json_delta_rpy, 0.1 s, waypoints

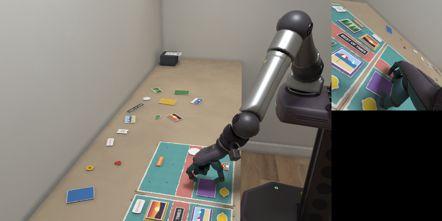R 334 548 808, -4 -1 -100, 99 15 -4, 33, tips 15 14 113, 15 80 114, 7 44 73, -10 40 65, -21 39 59. Base. Camera 169 1287 1439, 33 -83 -45, -93 -37 -2

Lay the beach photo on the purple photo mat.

{"arm": {"position": {"x": 65.1, "y": -48.2, "z": 17.3}, "rotation": {"roll": -0.2, "pitch": 0.2, "yaw": 0.0}, "grip": 0.28, "thumb": {"thumb_x": 0.0, "thumb_y": 2.0, "thumb_z": -2.8}, "index": {"index_x": 0.7, "index_y": -2.9, "index_z": -3.7}, "middle": {"middle_x": -0.6, "middle_y": 0.0, "middle_z": -1.2}, "little": {"little_x": -0.1, "little_y": 0.0, "little_z": -0.1}}}
